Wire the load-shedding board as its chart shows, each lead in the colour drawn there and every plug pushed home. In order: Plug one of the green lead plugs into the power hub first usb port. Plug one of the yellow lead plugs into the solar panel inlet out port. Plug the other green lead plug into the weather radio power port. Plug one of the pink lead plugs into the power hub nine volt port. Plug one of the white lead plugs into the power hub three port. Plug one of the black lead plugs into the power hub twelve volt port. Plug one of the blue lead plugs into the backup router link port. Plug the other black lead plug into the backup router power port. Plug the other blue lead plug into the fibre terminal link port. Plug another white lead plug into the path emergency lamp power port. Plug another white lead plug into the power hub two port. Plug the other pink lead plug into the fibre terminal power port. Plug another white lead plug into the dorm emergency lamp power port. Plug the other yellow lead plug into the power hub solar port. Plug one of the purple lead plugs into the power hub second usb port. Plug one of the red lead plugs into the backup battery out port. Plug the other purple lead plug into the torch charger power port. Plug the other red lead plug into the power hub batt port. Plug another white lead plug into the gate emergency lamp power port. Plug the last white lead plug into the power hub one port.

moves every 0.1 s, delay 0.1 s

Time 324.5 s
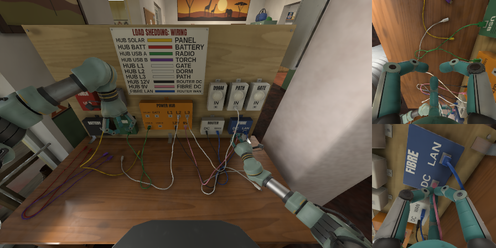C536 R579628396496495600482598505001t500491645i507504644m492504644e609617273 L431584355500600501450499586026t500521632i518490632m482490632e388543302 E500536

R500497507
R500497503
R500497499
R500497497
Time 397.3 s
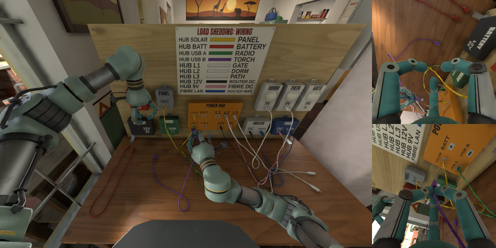C536 R515595359480497598491600501002t500490646i508505645m494503644e592620285 L452577365500600500432500573031t500524633i520489632m480488633e408540313 E500536

R535533533502513495500 L493497499500519500500
R527534534502512496500 L496498499500511500500
R521532535502510497500 L498498499500505500500
R511528534501506498500
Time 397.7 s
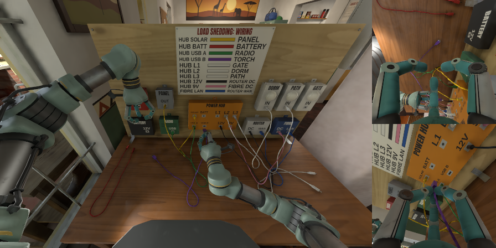C536 R527607371494496600497600504002t500490646i508505645m494503644e593621283 L450577365500600500449500586031t500524633i520489632m480488633e408540313 E500536

R504524533500503499500
R499518529
R498514523500501500500
R498508513
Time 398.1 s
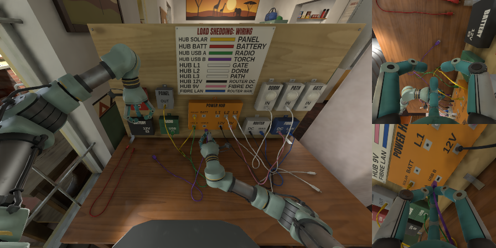C536 R529615382498495600498600505002t500490646i508505645m494503644e589620286 L450577365500600500450500586031t500524633i520489632m480488633e408540313 E500536

R499503505
hold
hold
R501498506499500499500
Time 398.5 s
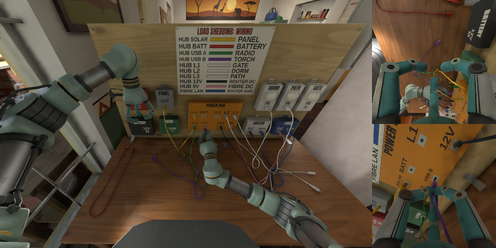C536 R529617385499495600498600505002t500490646i508505645m494503644e588620287 L450577365500600500449500586031t500524633i520489632m480488633e408540313 E500536

R501499512498500498500
R501499514
R500499512498500499500
R500499509
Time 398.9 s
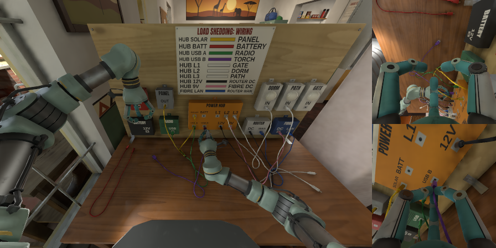C536 R529617389499497600500600503002t500490646i508505645m494503644e588619289 L450577365500600500449500586031t500524633i520489632m480488633e408540313 E500536

R500498507
R500498504
hold
Rt500504498i494496497m504498498
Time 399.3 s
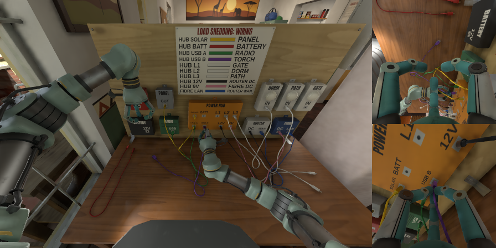C536 R529617391499498600500600502001t500490646i508505645m494503644e587618291 L450577365500600500449500586031t500524633i520489632m480488633e408540313 E500536

R501499501t500505497i492495496m505497497
Rt500506497m506497496
Rt500507497i490494495m507496496
R501499502t500508496i489494494m508496495
R501499505i488493493m509495494
R500499507t500509495m510495493
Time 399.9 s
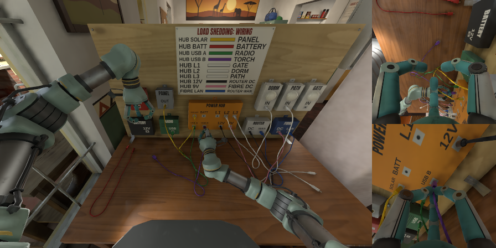C536 R529617392499498600500600502001t500490645i507504645m494503644e587618291 L450577365500600500449500586031t500524633i520489632m480488633e408540313 E500536

R501498509t500510495i487492492m511494493
R501498511t500511494i486492491m512493492
R502498512t500512494i485491490m513493492
R502498512i484491489m514492490
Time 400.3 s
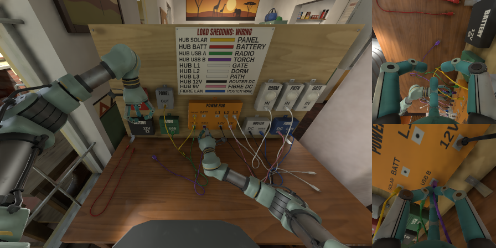C536 R529617394499498600500600502000t500490645i507504645m494503644e586617293 L450577365500600500449500586031t500524633i520489632m480488633e408541314 E500536

Rt500513493i483490489m515492490
R501498505
R501498501
R501499497
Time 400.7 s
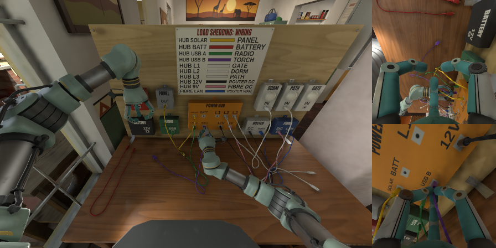C536 R529617394499498600500600502000t500490645i507504645m495503644e585617293 L450577365500600500449500586031t500524633i520489632m480488633e408541314 E500536

R501499495
R501499495
hold
Rt500509495i488493493m510495494
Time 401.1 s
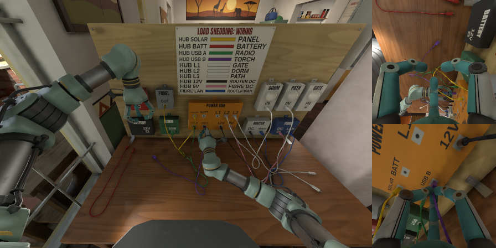C536 R529617392499498600500600502000t500490645i507504645m495502644e586618291 L450577365500600500449500586031t500524633i520489632m480488633e408540313 E500536

R501498497t500505498i494496497m504498498
Rt500503499i495497498m503499499
hold
L499500498t500499500
R500499499t500500499i499500498m499501499 L493506500
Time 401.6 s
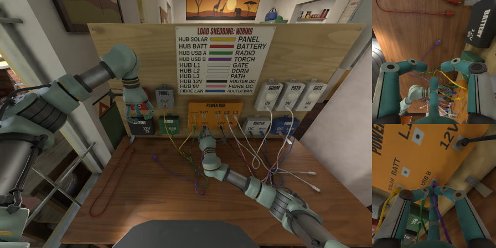C536 R529617392499498600500600502001t500489646i507504646m494503645e586618291 L450577365500600500449500586031t500524633i520489632m480488633e408540313 E500536

R500499500t500492500i507504500m491506501 L485515502
R500498501t500487501i513507501m486509502 L474526504501500500500
R500497499t500488501i513507502m487508502 L465534506502500500500
R500493490 L458541507
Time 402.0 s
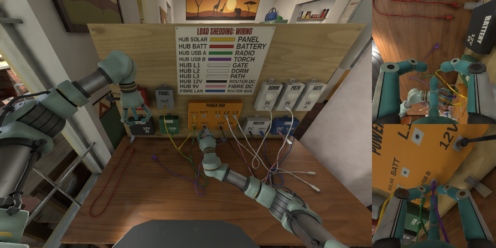C536 R529617393499498600500600502021t500480647i515509646m485509646e586618291 L444583366500600501449499586030t500523633i520489632m480488633e405544312 E500536

R500487479t500498500i504502500 L455544509502499500500
R498477467501499499500e512500492 L456547510503499500500
R495467459501498499500e513499493 L459549511
R485461456501494497500 L465553514
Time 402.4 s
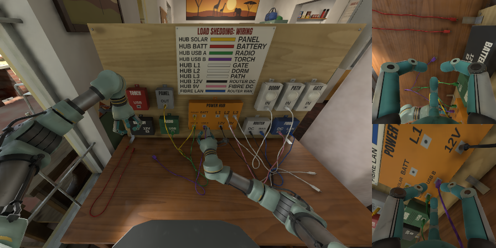C536 R529613385498497600500600503032t500476647i521512646m479512647e589618289 L430599370501600503449498586030t500523633i520489632m480488633e398558309 E500536

R476460456500491495500 L472556517502500501500
R467461458500487492500 L481559521
R463462460500486491500 L489559523
R462464463500485491500 L496557523
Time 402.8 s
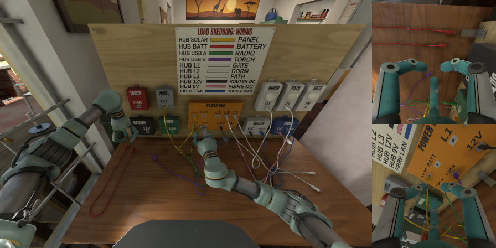C536 R518598369485498599508600503032t500476647i521512646m479512647e592616290 L419621378500600504449497586030t500523633i520489632m480488633e400575308 E500536

R464467466500486492500 L500552521
R471472472500488494500 L501542517
R479478478501491495500 L502531513
R488487486 L502517507
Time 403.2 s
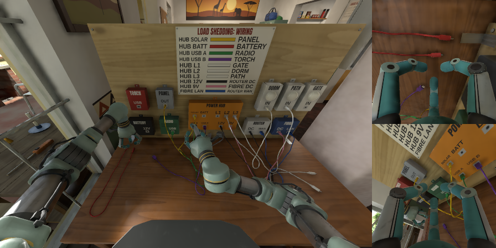C536 R507588359471500596516599505032t500476647i521512646m479512647e589612294 L419638384500600504449497586030t500523633i520489632m480488633e410581311 E500536

hold
R499497497500499500500
hold
hold
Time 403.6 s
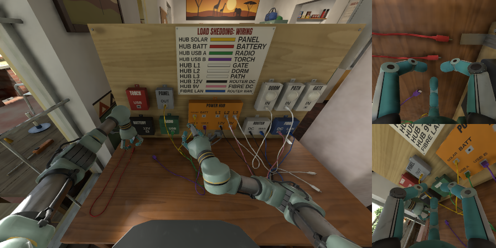C536 R505587358468500595517598505032t500476647i521512646m479512647e589612295 L419640385500600505449496586030t500523633i520489632m480488633e411582312 E500536

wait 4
L501497498
hold
hold
L497508499
L492518500500499499500
R500499499 L491527500
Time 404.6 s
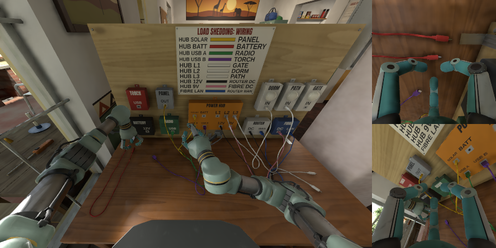C536 R505587358468500595517598505032t500476647i521512646m479512647e589612295 L418641386500600505449496586030t500523633i520489632m480488633e412582312 E500536

L493527499
L497523499
L499516499
L500508498501500501500
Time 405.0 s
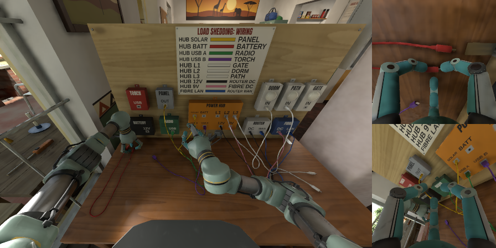C536 R505587358468500595517598505032t500476647i521512646m479512647e589612295 L416650386501600504448497585030t500523633i520489632m480488633e416584313 E500536

hold
L501501497
Lt500496500i497501501m503502500
Lt500495500i497502501m504502500
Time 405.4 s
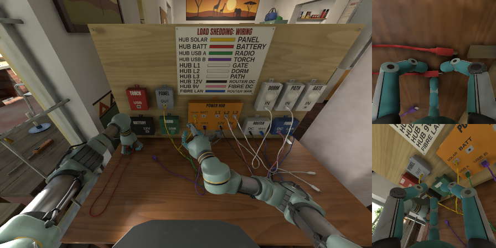C536 R505587358468500595517598505032t500476647i521512646m479512647e589612296 L416652387500600505448496585030t500523633i520489632m480488632e416585313 E500536

hold
Lt500496500i497502501m504502501
Lt500496500i497502501m504502501
Li497502501
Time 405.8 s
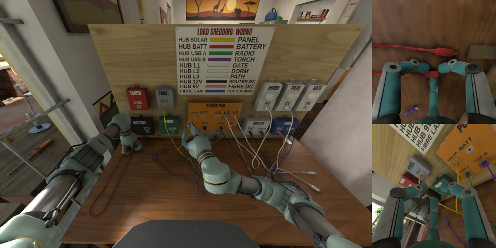C536 R505587358468500595517598505032t500476647i521512646m479512647e589612296 L416652387500600505448496585020t500517633i516491631m484491632e416584313 E500536

Lt500496500i497502501m504502500
Lt500500499i500499501m501500500
Lt500498498i497501498m504502497
Lt500496496i494502496m507504495
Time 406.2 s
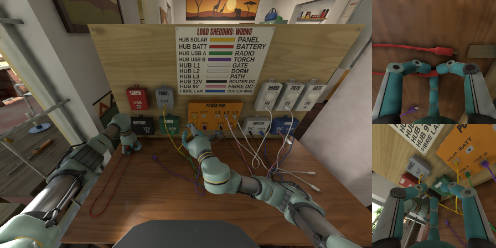C536 R505587358468500595517598505032t500476647i521512646m479512647e589612296 L416652387500600505448496585015t500515633i514493632m486492632e416584313 E500536

Lt500495496i492503495m508505494
hold
Lt500495498i495502498m508505496
Lt500496498
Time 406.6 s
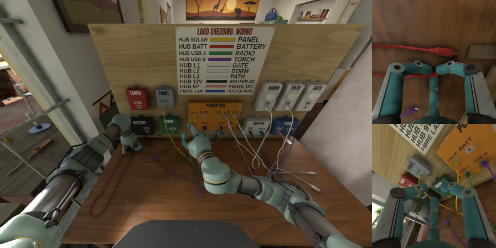C536 R505587358468500595517598505032t500476647i521512646m479512647e589612295 L416652387500600505448496585011t500513631i511495629m487492631e416585313 E500536

Lm508506496
hold
Li496500498
L500496497
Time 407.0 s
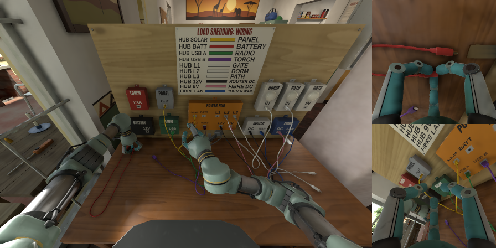C536 R505587358468500595517598505032t500476647i521512646m479512647e589612295 L416652387500600505448496585011t500513631i511495630m487492631e416585313 E500536

L500491497
L501484494500499500500
L501475490t500498499i498498500m505505496
L501467482500497500500
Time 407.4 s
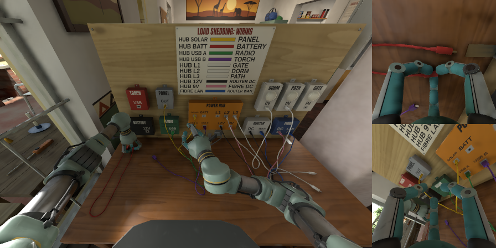C536 R505587358468500595517598505032t500476647i521512646m479512647e589612295 L416648385500600505447496585011t500513631i511495630m487492632e412585311 E500536

L500458475500496500500
L502451470500495500500i497499499m506506495
L506446468500494500500t500497499m507506495
L515445468500493500500t500496498i496500498m508507494
